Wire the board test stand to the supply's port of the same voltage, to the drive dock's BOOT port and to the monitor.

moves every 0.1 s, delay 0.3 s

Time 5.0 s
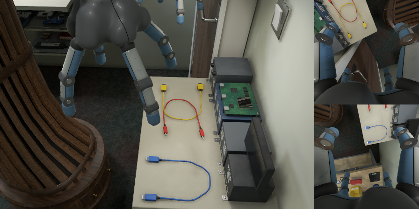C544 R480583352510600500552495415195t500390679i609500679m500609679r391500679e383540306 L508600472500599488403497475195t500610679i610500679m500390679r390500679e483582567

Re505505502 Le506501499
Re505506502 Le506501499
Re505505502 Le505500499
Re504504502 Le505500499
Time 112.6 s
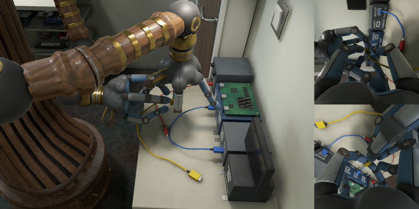C544 R512645401500600500506500600005t500488662i630500670m502513662r377500675e430573336 L501641402600509496491571430028t500524679i524500679m500476679r476500679e418661505

Lt500495500i494500500m500506500r505500500
L500500502t500495500i494500500m500506500r505500500
Lt500495500i494500500m500506500r505500500
Lt500495500i498500499m500507499r506500500
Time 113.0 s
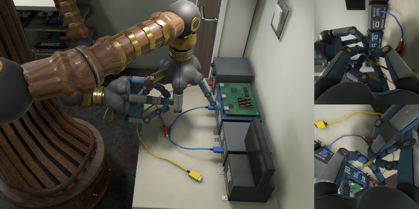C544 R512645401500600500506500600005t500488662i630500670m502513662r377500675e430573336 L502642402600509496491571430015t500518679i517500680m500482679r481500679e418661505

Lt500494500m500507499r506500500
Lt500499499m500502498r507500499
Lm500502498r509500500
Lr510500500
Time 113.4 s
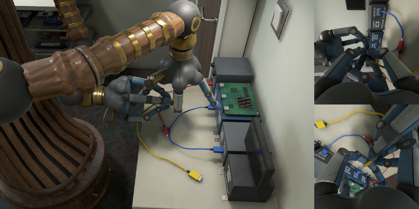C544 R512645401500600500506500600005t500488662i630500670m502513662r377500675e430573336 L502642402600509496491571430004t500512680i513500680m500488680r486500680e418661505

Lt500495498i495500497m500507497r507500497
L500500501t500491496i488500493m500513493r511500490
Lt500488494i482500490m499518490r516500487
Lt500490494i484500491m500517490r514500489
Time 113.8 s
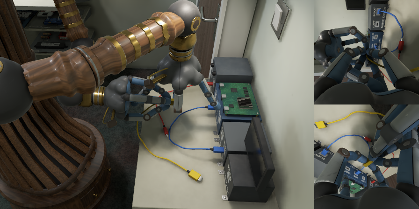C544 R512645401500600500506500600005t500488662i630500670m502513662r377500675e430573336 L502642402600509496491571430005t500512679i515500680m500488680r491500683e418661505

Lt500491495m500517490
Rt500509493m498485489
Rt500504497m499494496r498500499 Li483500491m500518490r516500491
Rt500499500m500501500r499500500
